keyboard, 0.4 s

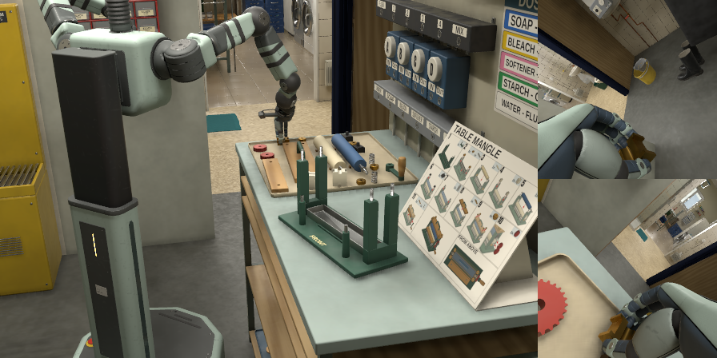R 15 720 2153, 0 100 1, -11 -1 99, 24, tips 14 18 105, 17 54 106, 4 54 105, -10 54 102. L -463 496 2371, 0 100 1, -62 1 -79, 24, tips 12 -20 105, 18 -56 105, 3 -56 105, -10 -56 102. Base. Camera 1605, -1 38 93, 100 3 0

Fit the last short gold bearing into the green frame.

R> a1 r68 s3 q2 x15 L> x15
